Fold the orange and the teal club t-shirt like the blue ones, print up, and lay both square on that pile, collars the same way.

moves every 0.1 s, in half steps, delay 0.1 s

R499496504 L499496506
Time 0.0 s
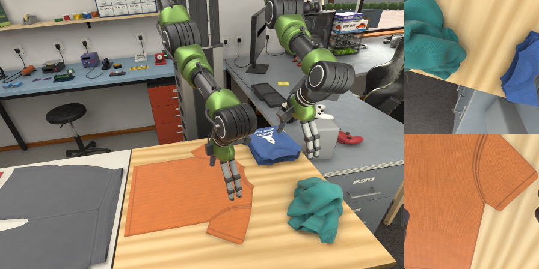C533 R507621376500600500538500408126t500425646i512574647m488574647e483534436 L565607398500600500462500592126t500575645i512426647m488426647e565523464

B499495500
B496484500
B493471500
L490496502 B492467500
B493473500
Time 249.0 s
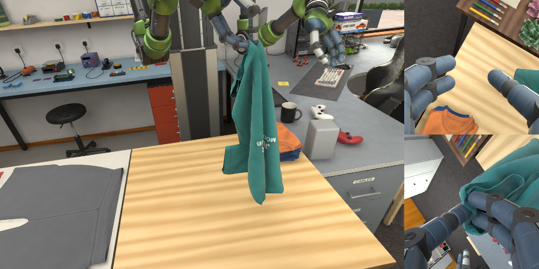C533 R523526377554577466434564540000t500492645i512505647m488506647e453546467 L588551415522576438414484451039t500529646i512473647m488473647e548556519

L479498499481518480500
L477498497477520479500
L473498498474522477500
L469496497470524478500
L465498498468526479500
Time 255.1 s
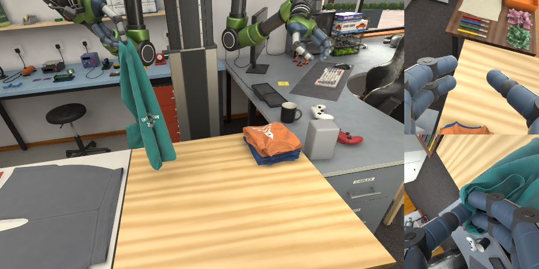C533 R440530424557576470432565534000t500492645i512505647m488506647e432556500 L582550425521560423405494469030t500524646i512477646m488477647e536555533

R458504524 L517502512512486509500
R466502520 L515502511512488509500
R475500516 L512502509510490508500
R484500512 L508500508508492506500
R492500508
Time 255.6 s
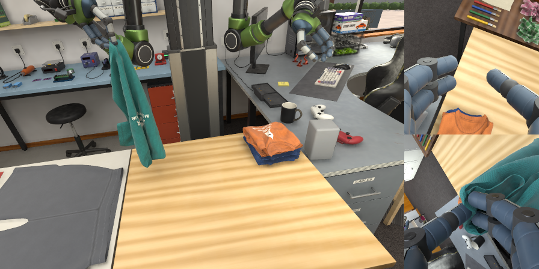C533 R433531427557577471431564534000t500492645i512505647m488506647e430556500 L585551427524568431409491460030t500524646i512477646m488477647e538556530

L503498505503498503500
hold
hold
L500500502500500500500
hold
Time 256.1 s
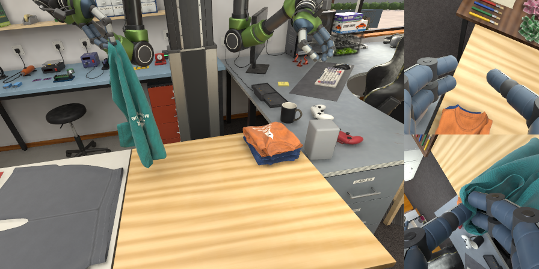C533 R432531428557577471431564534000t500492645i512505647m488506647e430556500 L586551428523570433410490458030t500524646i512477646m488477647e539556529

hold
hold
R501498504 L501500504
hold
R503498503
hold
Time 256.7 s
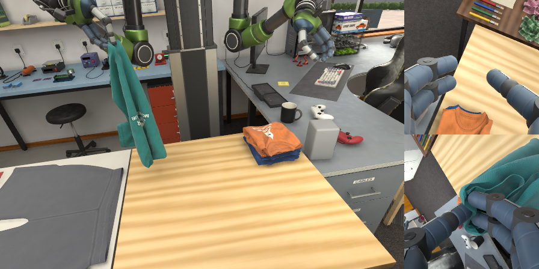C533 R432531428557577471431564534000t500492645i512505647m488506647e430556500 L586551428524570433410490458030t500524646i512477646m488477647e539556529

R501498504
hold
hold
hold
hold
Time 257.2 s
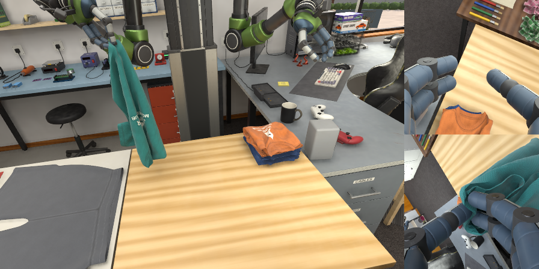C533 R432531428557577471431564534000t500492645i512505647m488506647e430556500 L586551428524570433410490458030t500524646i512477646m488477647e539556529

hold
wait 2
R501506504e500506500 L501506504e500506500
R501520504e500520500 L501520504e500520500
R501538504e500538500 L501540504e498538500
R500556502e503550503 L500556502e497550503
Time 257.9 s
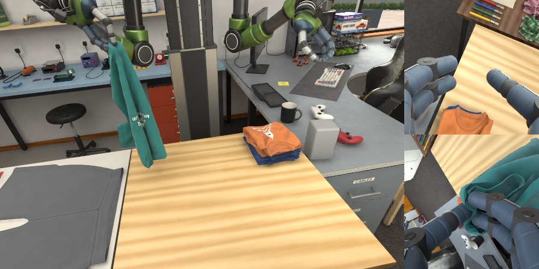C533 R432532428557577471431564534000t500492645i512505647m488506647e430557500 L586552428524570433410490458030t500524646i512477646m488477647e539557529

R500564502e505556505 L500564502e495554505
R499564502e503556505 L500562502e497554505
R499558504e502556501 L500558502e499554502
R499554504e500556498 L501552504e500556500
R501550504e497556497 L501550504e501556498
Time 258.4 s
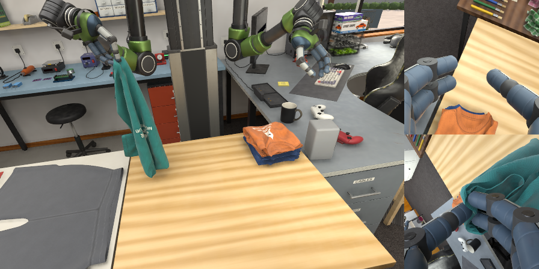C533 R432544428557577471431564534000t500492645i512505647m488506647e431568501 L586565428523570433410490458030t500524646i512477646m488477647e538567530

R500542502e492556492 L501542504e505556495
R500526502e492540492 L500526502e505542495
hold
hold
hold
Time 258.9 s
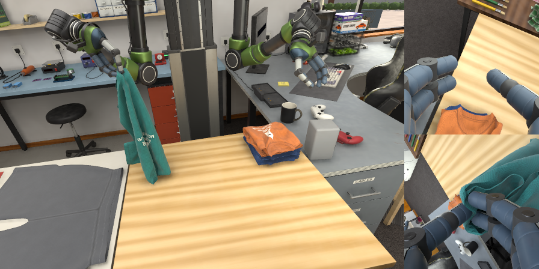C533 R432552428557577471431564534000t500492645i512505647m488506647e430577500 L586572428524570432410490458030t500524646i512477646m488477647e539577529

hold
hold
hold
hold
hold
hold
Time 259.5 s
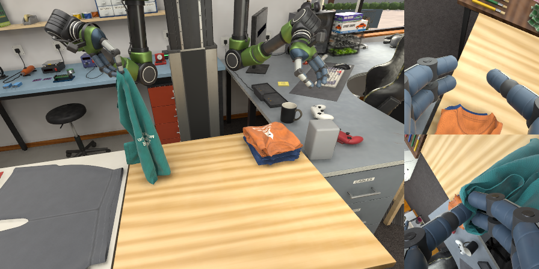C533 R432552428557577471431564534000t500492645i512505647m488506647e430577500 L586573428524570433410490458030t500524646i512477646m488477647e539577529

hold
hold
hold
hold
hold
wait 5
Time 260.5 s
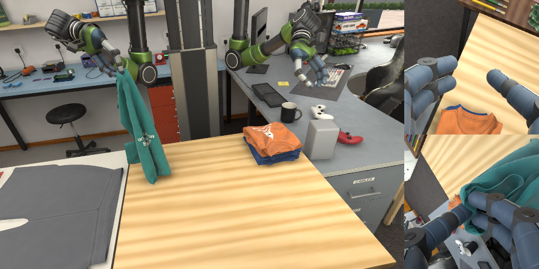C533 R432552428557577471431564534000t500492645i512505647m488506647e430577500 L586573428524570432410490458030t500524646i512477646m488477647e539577529

hold
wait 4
R508502500500498500500
R517504494
R528506489500496502500
R536508486503496503500
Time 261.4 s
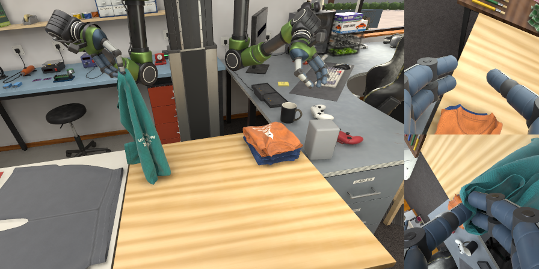C533 R434553427557577472431564533000t500492645i512505647m488506647e430577500 L586573428524570433410490458030t500524646i512477646m488477647e539577529

R543512482503494503500
R546514479503494503500
R552518478501494506500
R556520475501494506500
R562524473501494506500
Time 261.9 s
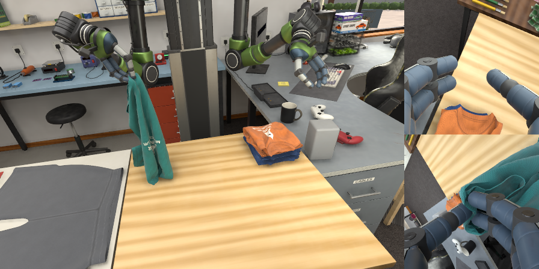C533 R443556423556579476427561532000t500492645i512505647m488506647e432577499 L586573428524570433410490458030t500524646i512477646m488477647e539577529

R565526471501494506500
R568530468502494508500
R570534465502494508500
R574538464502494508500
R576542464502494508500
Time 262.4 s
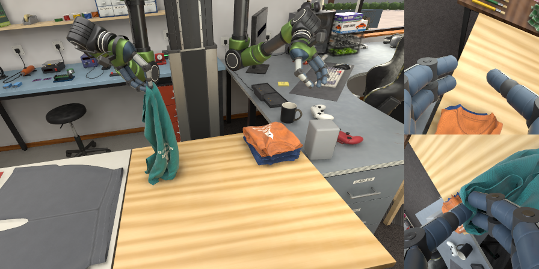C533 R456562416552583480423556529000t500492645i512505647m488506647e433577499 L586573428524570433410490458030t500524646i512477646m488477647e539577529

R580548463502494508500
R580552463502496508500
R582556463502496508500
R584560462502496508500
R585566460501496506500
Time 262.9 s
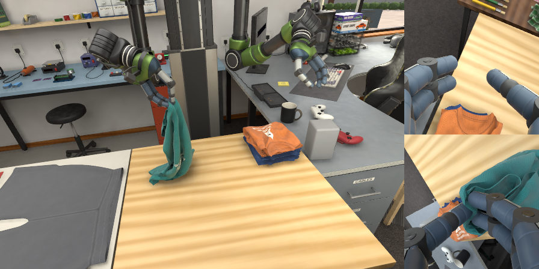C533 R473573408548586483418551528000t500492645i512505647m488506647e435577497 L586573428524570433410490458030t500524646i512477646m488477647e539577529

R587572459501496506500 L499500502
R587576457501496504500
R587580459501496504500
R585582460500496502500
R580580463
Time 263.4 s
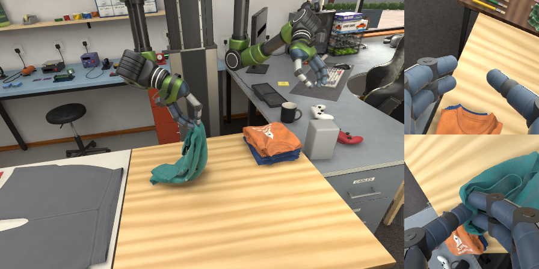C533 R491588399545588487415547526000t500492645i512505647m488506647e437577492 L586573428524570433410490458030t500524646i512477646m488477647e539577529

R555558473
hold
hold
hold
R499498502
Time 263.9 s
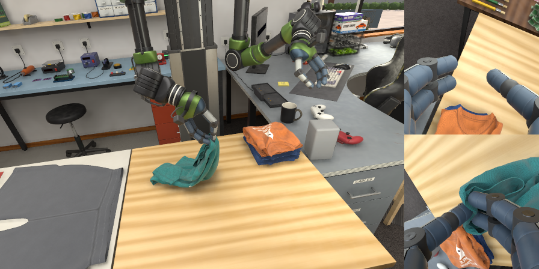C533 R500597395545588487415547525000t500492645i512505647m488506647e440576488 L586573428523570433410490458030t500524646i512477646m488477647e539577529

hold
hold
hold
R498498500
R498498500
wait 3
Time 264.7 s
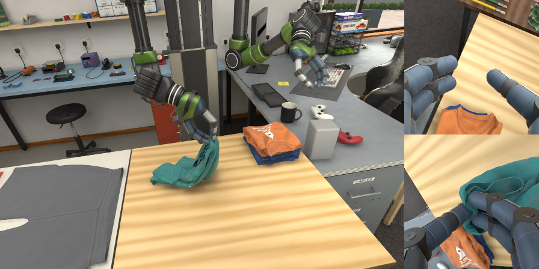C533 R499597395545588487415547525000t500492645i512505647m488506647e440576488 L586573428523570433410490458030t500524646i512477646m488477647e539577529

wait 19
R509510496
R521524491
R535540484
R546552479
R556562475
R563570471498502500500
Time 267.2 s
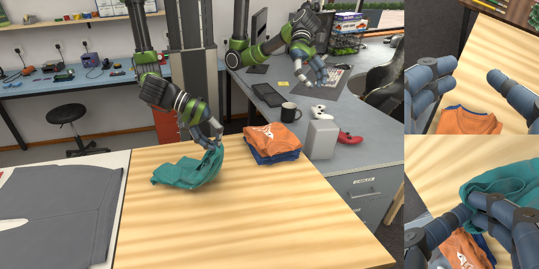C533 R504603392545588487415547525000t500492645i512505647m488506647e441575486 L586573428523570433410490458030t500524646i512477646m488477647e539577529

R568578468
R572580467498504500500
R574580466
R575578468500504498500
R573574469
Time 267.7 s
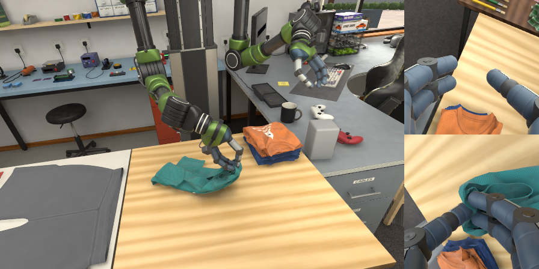C533 R518618385544588486415547526000t500492645i512505647m488506647e447573478 L586573428524570433410490458030t500524646i512477646m488477647e539577529

R567568470497504497500
R562560473497504497500
R554554477497504497500
R545544481499504496500
R536534486
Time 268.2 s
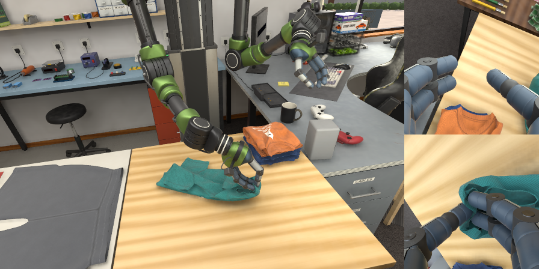C533 R532633379546588484417548527000t500492645i512505647m488506647e455567467 L586573428523570433410490458030t500524646i512477646m488477647e539577529

R523520493
L499498502
hold
hold
hold
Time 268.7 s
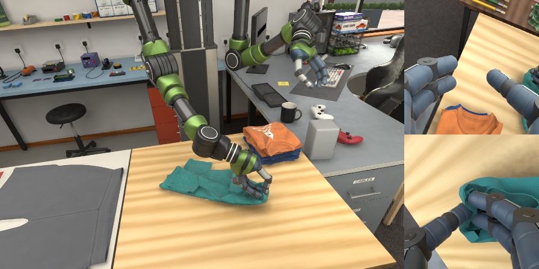C533 R537637377547587484418549529000t500492645i512505647m488506647e459563461 L586573428523570433410490458030t500524646i512477646m488477647e539577529

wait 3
L499502502
R498496500e497512505 L499506502e502510500
Re496522507 L499514502e502518500
Re493534512 L499522502e504526499
Re493540514 L499528502e501532498
